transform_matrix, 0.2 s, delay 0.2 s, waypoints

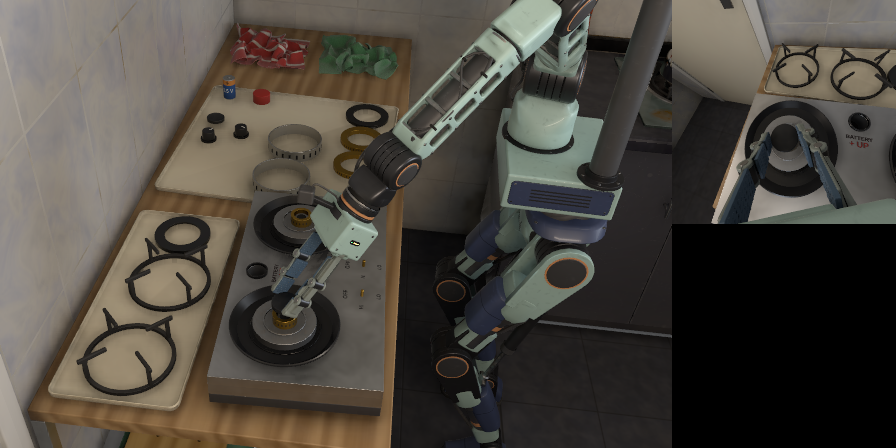R 458 522 958, 50 28 -82, 49 -87 -1, 44. Base. Camera 302 1352 1785, 8 -78 -62, -99 -14 5
matrix: 0.716 0.491 0.496 0.458 0.400 -0.871 0.285 0.522 0.572 -0.005 -0.820 0.958; gripper: 0.044
base: 0.000 0.000 0.000

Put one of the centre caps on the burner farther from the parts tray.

matrix: 0.716 0.490 0.497 0.459 0.399 -0.872 0.285 0.521 0.573 -0.006 -0.820 0.949; gripper: 0.039
